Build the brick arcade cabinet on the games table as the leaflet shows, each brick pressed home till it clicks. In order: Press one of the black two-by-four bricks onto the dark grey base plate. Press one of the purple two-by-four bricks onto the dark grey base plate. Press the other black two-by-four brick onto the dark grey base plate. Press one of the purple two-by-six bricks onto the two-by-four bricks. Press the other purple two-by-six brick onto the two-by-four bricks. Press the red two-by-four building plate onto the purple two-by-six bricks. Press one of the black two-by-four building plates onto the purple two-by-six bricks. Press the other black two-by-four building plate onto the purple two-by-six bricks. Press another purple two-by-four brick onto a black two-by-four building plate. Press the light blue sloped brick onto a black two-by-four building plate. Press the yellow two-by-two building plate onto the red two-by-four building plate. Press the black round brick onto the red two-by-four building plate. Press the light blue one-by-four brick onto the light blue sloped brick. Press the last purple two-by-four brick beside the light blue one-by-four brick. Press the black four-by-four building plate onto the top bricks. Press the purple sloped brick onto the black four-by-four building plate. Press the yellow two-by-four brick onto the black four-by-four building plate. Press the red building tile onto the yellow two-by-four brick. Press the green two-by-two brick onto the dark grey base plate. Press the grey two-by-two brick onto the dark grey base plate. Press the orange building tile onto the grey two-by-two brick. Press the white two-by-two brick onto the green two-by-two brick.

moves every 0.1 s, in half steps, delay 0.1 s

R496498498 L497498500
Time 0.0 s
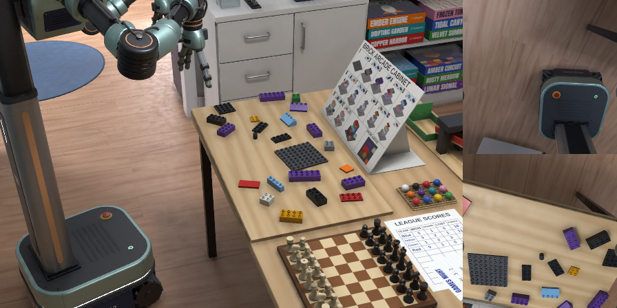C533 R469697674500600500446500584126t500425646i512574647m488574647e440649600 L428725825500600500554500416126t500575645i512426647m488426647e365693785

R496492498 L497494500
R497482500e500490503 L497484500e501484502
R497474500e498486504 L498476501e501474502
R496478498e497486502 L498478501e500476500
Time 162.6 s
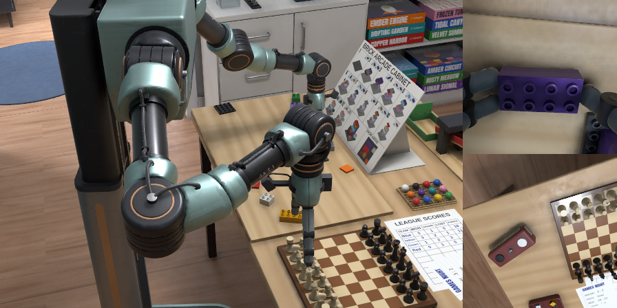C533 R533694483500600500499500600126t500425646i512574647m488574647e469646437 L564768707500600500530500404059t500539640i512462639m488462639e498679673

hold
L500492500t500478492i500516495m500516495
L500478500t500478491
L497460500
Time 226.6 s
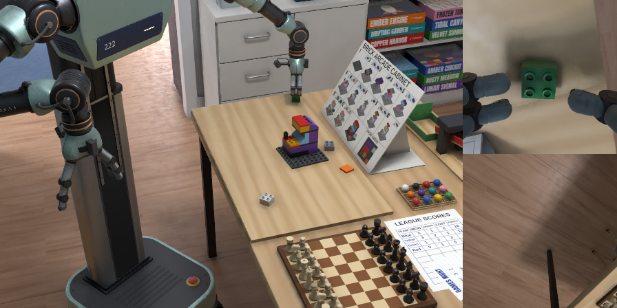C533 R419694525500600500563500578126t500425646i512574647m488574647e341646530 L553766768500600500509500600042t500530630i512471631m488471631e495657747

L498528501
L497514500
L497504500
hold
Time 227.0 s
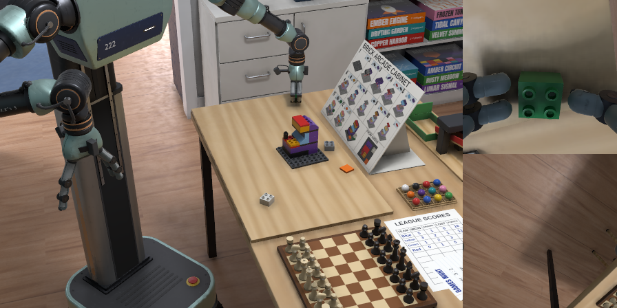C533 R419694525500600500563500578126t500425646i512574647m488574647e341646530 L553770768500600500509500600042t500530630i512471631m488471631e495662744

hold
Lt500496500i500504500m500504500
Lt500495500i500505500m500505500
Li500505500m500505500
Lt500497500i500505500m500505500
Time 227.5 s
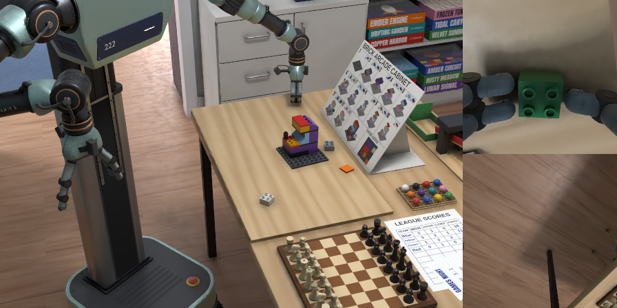C533 R419694525500600500563500578126t500425646i512574647m488574647e341646530 L553770768500600500509500600034t500526630i512475630m488475630e495662744

Lt500498500i500505500m500505500
Lt500498500i500505500m500505500
Lt500502500i500505500m500505500
Lt500497497i500503498m500503498
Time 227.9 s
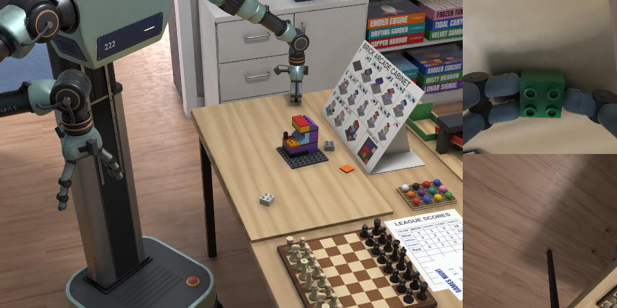C533 R419694525500600500563500578126t500425646i512574647m488574647e341646530 L553770768500600500509500600029t500525630i512479631m488479631e495662744

Lt500490494i500507496m500507496
Lt500485492i500509495m500509495
L499496498t500486494
L500484497t500485494i500511495m500512495
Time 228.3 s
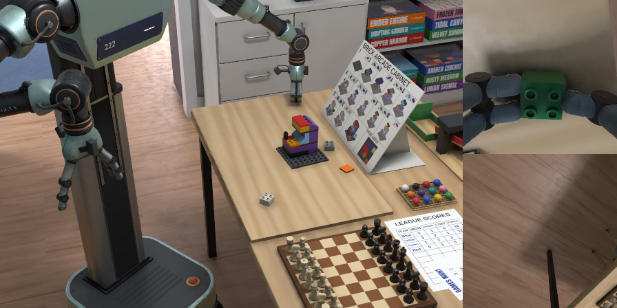C533 R419694525500600500563500578126t500425646i512574647m488574647e341646530 L553770768500600500509500600026t500523628i512480630m488480630e495662744

L503470495500498500500
L511460476500486500500i500512496
L521456455499474498500
L529456431499464498500
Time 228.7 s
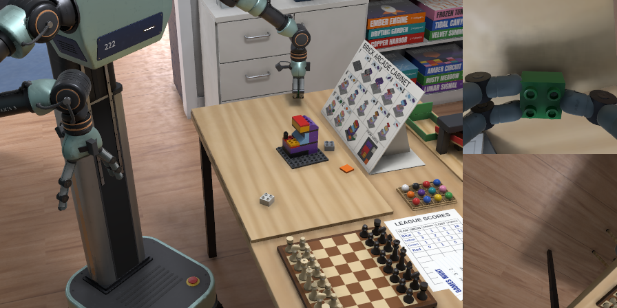C533 R419694525500600500563500578126t500425646i512574647m488574647e341646530 L556763763501600501499499600026t500523629i512480630m488480630e496653749

L534460414498458501500
L535466406498454501500
L535468403500452500500
L530468399500450500500
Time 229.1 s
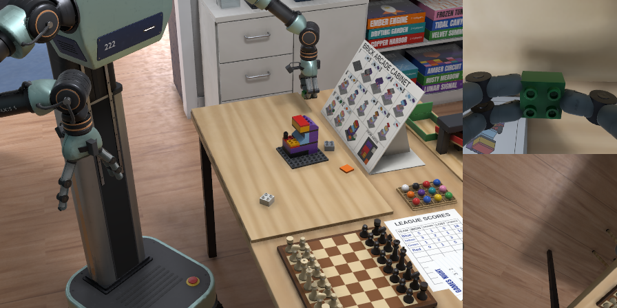C533 R419694525500600500563500578126t500425646i512574647m488574647e341646530 L563756743500600500468500595026t500523629i512480630m488480630e500649749

L525468400500452500500
L520468400497452500500
L516468395497452500500
L508470398500452500500
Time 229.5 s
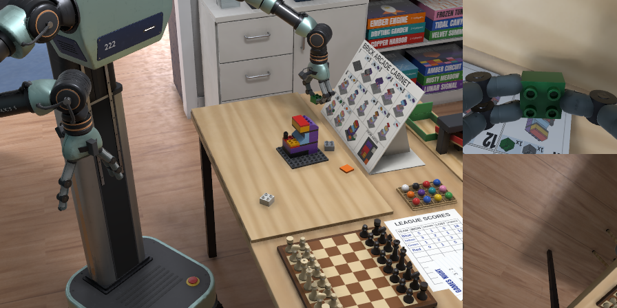C533 R419694525500600500563500578126t500425646i512574647m488574647e341646530 L568749722500600500437500578026t500523629i512480630m488480630e502653745

L504470397500452500500
L502468396500452500500
L497468394500450500500
L492470397500452500500
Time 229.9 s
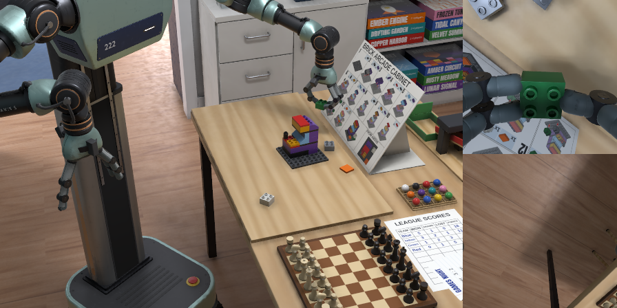C533 R419694525500600500563500578126t500425646i512574647m488574647e341646530 L569743700500600500414500551026t500523629i512480630m488480630e502664738

L486470399500452500500
L480470395500452500500
L478478395500452500500
L474498400499452498500
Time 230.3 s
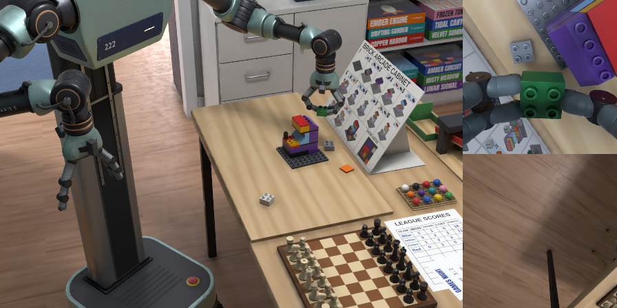C533 R419694525500600500563500578126t500425646i512574647m488574647e341646530 L566738678500600500402500519026t500523629i512480630m488480630e502676725

L473522412499452498500
L481560444500452500500t500486494i500512494
L491590476500452500500
L498594497500458500500
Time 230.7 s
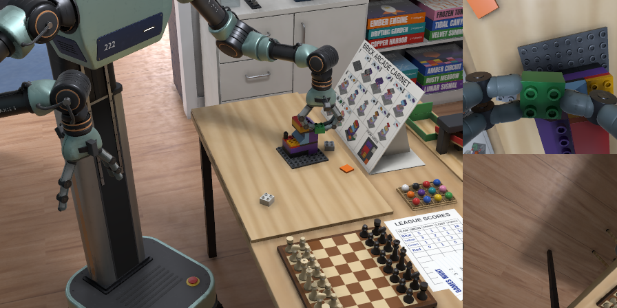C533 R419694525500600500563500578126t500425646i512574647m488574647e341646530 L562749665500600501401500484026t500523629i512480630m488480630e497687710

L498586501500464500500
L498564501499476498500
L498544501499488498500
L500522503
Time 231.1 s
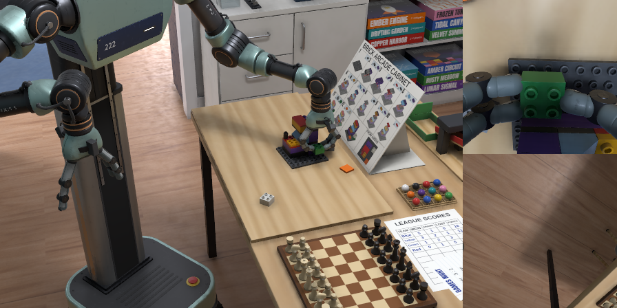C533 R419694525500600500563500578126t500425646i512574647m488574647e341646530 L562764665499600500406499465026t500523629i512480630m488480630e495691704

hold
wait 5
L500498503
hold
hold
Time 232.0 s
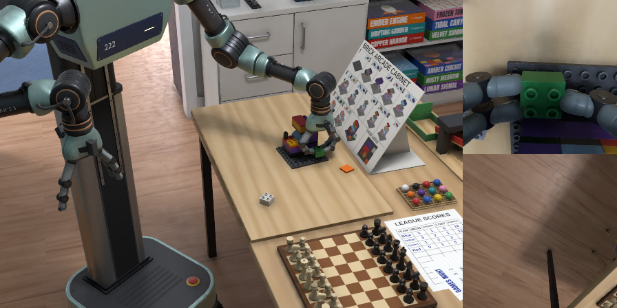C533 R419694525500600500563500578126t500425646i512574647m488574647e341646530 L562765665500600500406500465026t500523629i512480630m488480630e495691704

hold
L498504501
L498510501497500500500
L498512501
L498510501
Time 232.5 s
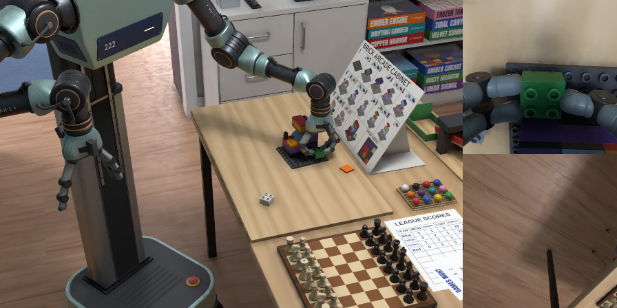C533 R419694525500600500563500578126t500425646i512574647m488574647e341646530 L562766665500600499406499465026t500523629i512480630m488480630e494691704

L498508501
L498506501
L498508501
L498514501
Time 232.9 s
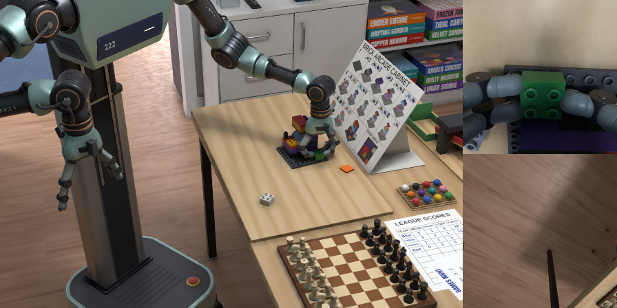C533 R419694525500600500563500578126t500425646i512574647m488574647e341646530 L562768665500600499406500465026t500523629i512480630m488480630e494691703

L498518501
L498522501
L498518501
hold
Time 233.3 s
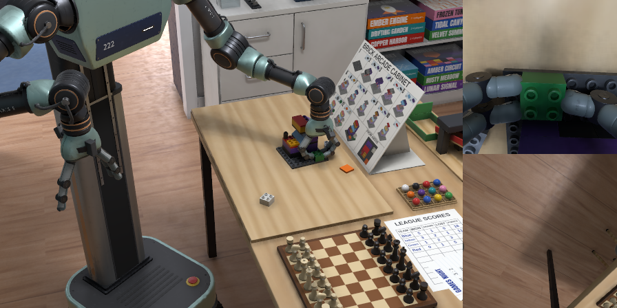C533 R419694525500600500563500578126t500425646i512574647m488574647e341646530 L562769665500600499406500465026t500523628i512481629m488481629e495691702

L497508502
L497500502
L497498502
hold
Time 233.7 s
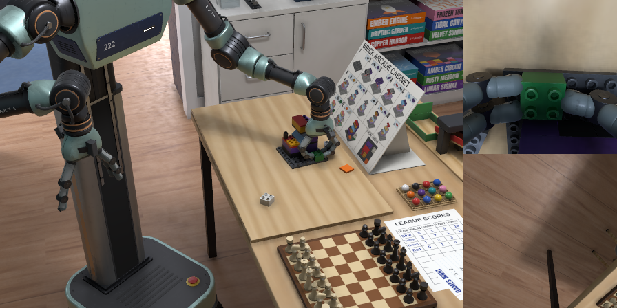C533 R419694525500600500563500578126t500425646i512574647m488574647e341646530 L562769665500600499406499465026t500523629i512481629m488481630e494691703

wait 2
L498498501t500489495i500509497m500509497
Lt500496498i500503499m500503499
L498496501t500501500i500499500m500499500
L498494501500500500500t500502500i500498500m500498500
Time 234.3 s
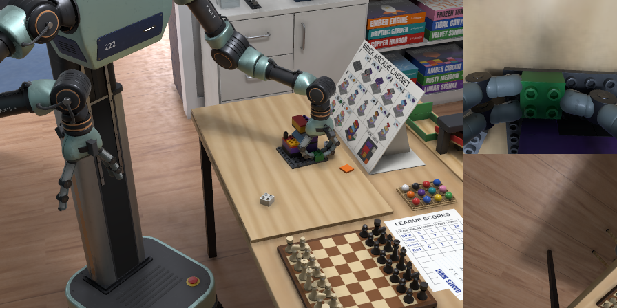C533 R419694525500600500563500578126t500425646i512574647m488574647e341646530 L562769665500600499406499465027t500524629i512480630m488480630e494691703

L498484501t500503500i500497499m500497499
L501472504500498500500t500504500i500496499m500497499
L506466513500482500500t500506500i500493500m500493500
L512466521500462500500t500504500m500494501
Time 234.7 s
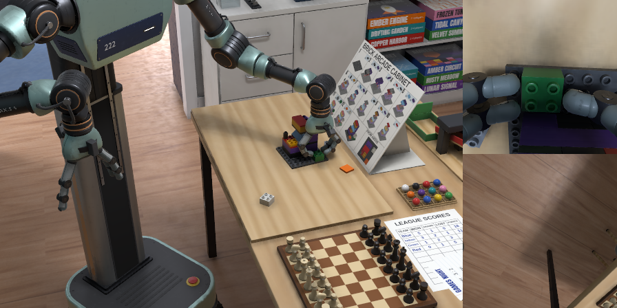C533 R419694525500600500563500578126t500425646i512574647m488574647e341646530 L562765665500600499407499464034t500528629i512476630m488476630e495690705

L518476529500444500500t500502500
L522488534501434502500
L523498535501430502500
L524502537500428500500
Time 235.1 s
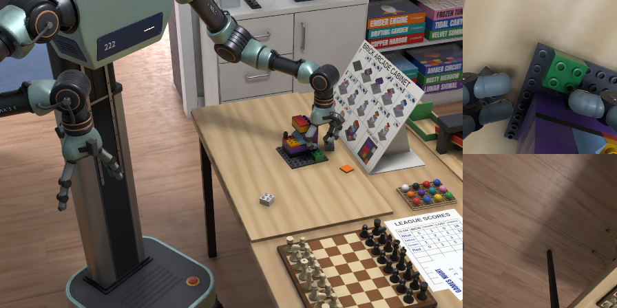C533 R419694525500600500563500578126t500425646i512574647m488574647e341646530 L566761671499600500430499429042t500531629i512471630m488471630e498687709

L522504537500430500500
L522502537502430499500
L521502532502434499500
L518502529502444499500
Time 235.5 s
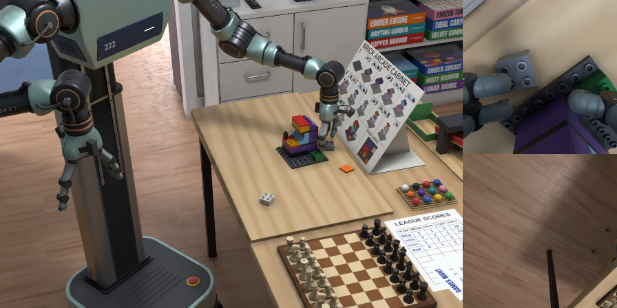C533 R419694525500600500563500578126t500425646i512574647m488574647e341646530 L571762679500600500474500403042t500531629i512471630m488471631e501685711

L509502518500466500500
L502500506
hold
hold
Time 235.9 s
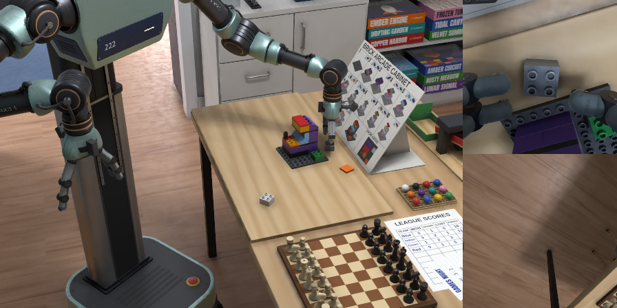C533 R419694525500600500563500578126t500425646i512574647m488574647e341646530 L573763682500600500495500400042t500531629i512471630m488471631e502684711

hold
hold
L498518501
L498536501502502499500
L497538500
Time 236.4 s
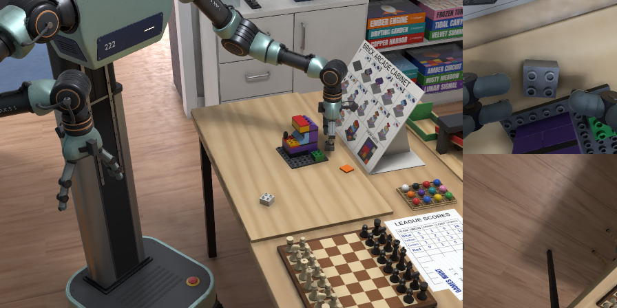C533 R419694525500600500563500578126t500425646i512574647m488574647e341646530 L573765682499600500494500400042t500531629i512471630m488471631e502685709

L498528501
L498514501
hold
hold
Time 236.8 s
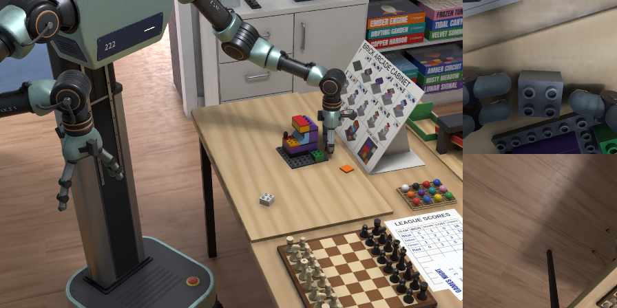C533 R419694525500600500563500578126t500425646i512574647m488574647e341646530 L573770682500600501494501400042t500531629i512471630m488471631e502685706

Lt500494500i500504500m500504500
Lm500505500
Li500505500m500505500
Lt500497500i500504500m500505500
Li500504500m500505500
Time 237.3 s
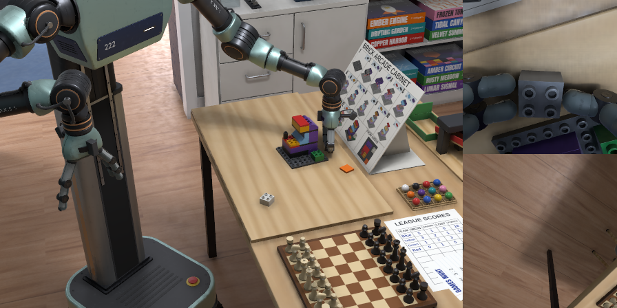C533 R419694525500600500563500578126t500425646i512574647m488574647e341646530 L573770682500600501494501400032t500525629i512475630m488476630e502685707

Lt500498500i500504500m500505500
Lt500503500i500504500m500499500
Lt500499499i500501500m500502499
Lt500492496i500505498m500506497
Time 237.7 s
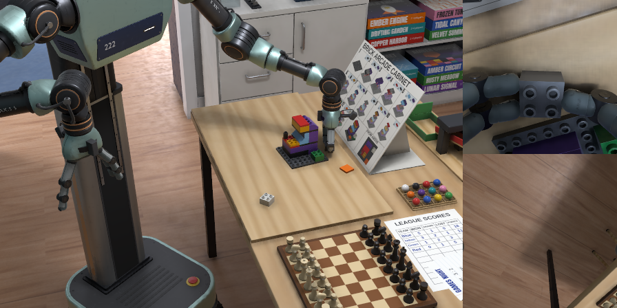C533 R419694525500600500563500578126t500425646i512574647m488574647e341646530 L573770682500600501494501400030t500526630i512479630m488478631e502685707

Lt500486494i500509496m500511495
L498496501t500486494i500510495m500511495
L498484501t500486494i500512495m500513495
L498470501
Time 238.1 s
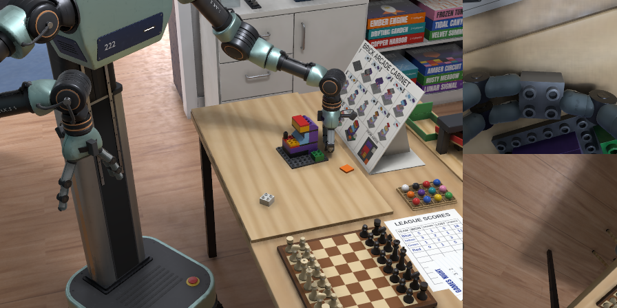C533 R419694525500600500563500578126t500425646i512574647m488574647e341646530 L573770682500600501494501400026t500523629i512479630m488480630e502685707

L498454501
L498440501
L500422497498510501500
L503414488498524501500
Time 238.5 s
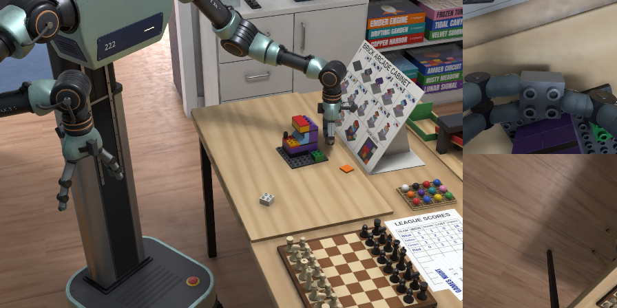C533 R419694525500600500563500578126t500425646i512574647m488574647e341646530 L573759682500600501493501400026t500523629i512480630m488480630e502683714

L509430457500536500500
L514458425500544500500
L511486404501548502500
L502502401501550502500
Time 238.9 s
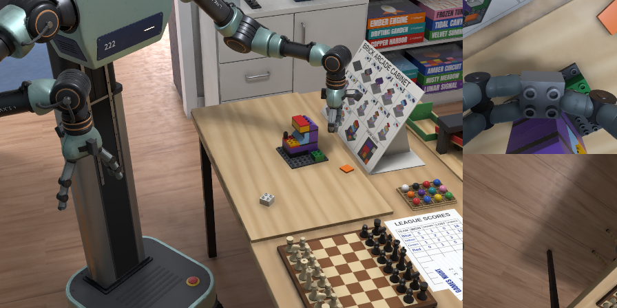C533 R419694525500600500563500578126t500425646i512574647m488574647e341646530 L575747670500600500466500406026t500523629i512480630m488480630e505684705

L482518410500548500500
L459528420499550498500
L434534450499550498500
L415534481500550500500
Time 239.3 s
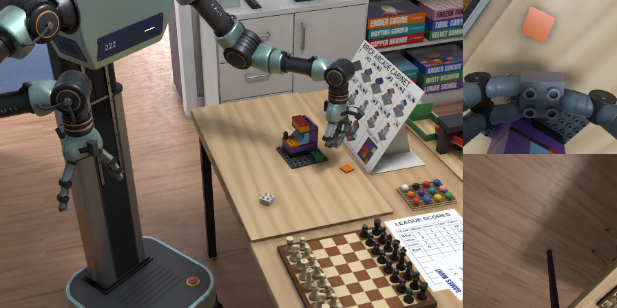C533 R420694525500600500563500578126t500425646i512574647m488574647e341646530 L570752652500600500435500424026t500523629i512480630m488480630e500690693

L407534508500548500500
L412532524500546500500
L423530531498542501500
L434528530498538501500
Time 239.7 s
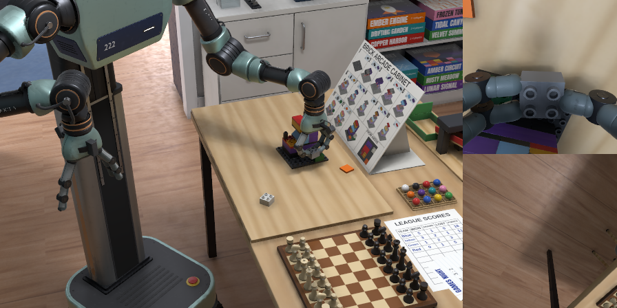C533 R419694525500600500563500578126t500425646i512574647m488574647e341646530 L552759654501600501413501451026t500523629i512480630m488480630e486695702

L455526523500524500500
L470524517501512502500
L486514508
hold
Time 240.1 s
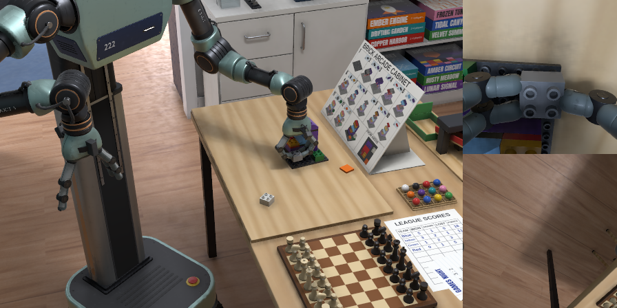C533 R419694525500600500563500578126t500425646i512574647m488574647e341646530 L543764658500600501406501465026t500523629i512480630m488480630e480696706

hold
L498498501
hold
L498504501496502501500
L500510503
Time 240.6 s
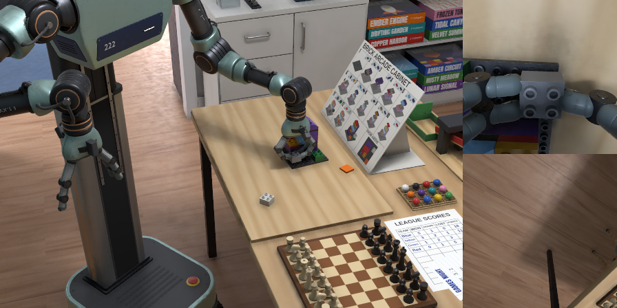C533 R419694525500600500563500578126t500425646i512574647m488574647e341646530 L543765658500600500406500466026t500523629i512480630m488480630e480696706

L498512504
L498508501498500501500
L498508501
L500508500
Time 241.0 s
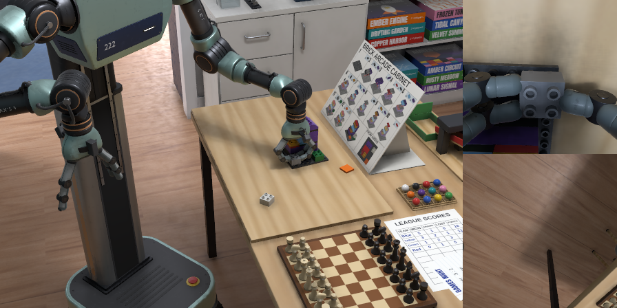C533 R419694525500600500563500578126t500425646i512574647m488574647e341646530 L543767658499600498406498466026t500523629i512480630m488480630e481696706

L498510501
L498512501
L498518501
L498522501
